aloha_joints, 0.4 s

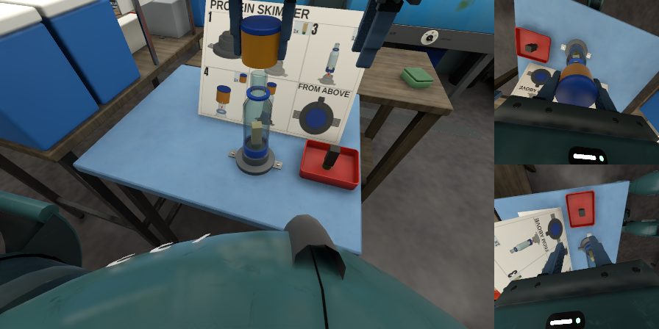R joints 137 13 -126 76 -40 86 133, 483 -78 1026, -1 -1 -100, -100 -4 1, 47. L joints 127 24 -101 87 -57 97 -118, 440 81 1032, 0 0 -100, 0 100 0, 58. Torso joints 249. Base. Head 14 51. Camera 103 18 1170, 61 15 -78, 24 -97 0
[2.213, 0.411, -1.759, 1.520, -0.994, 1.686, -2.058, 0.53, 2.398, 0.226, -2.191, 1.323, -0.705, 1.504, 2.328, 0.43, 0.249, 0.000, 0.000, 0.000, 0.242, 0.898]

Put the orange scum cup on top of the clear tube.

[2.193, 0.420, -1.766, 1.548, -1.012, 1.660, -2.048, 0.42, 2.398, 0.226, -2.191, 1.322, -0.705, 1.504, 2.327, 0.43, 0.249, 0.000, 0.000, 0.000, 0.242, 0.897]
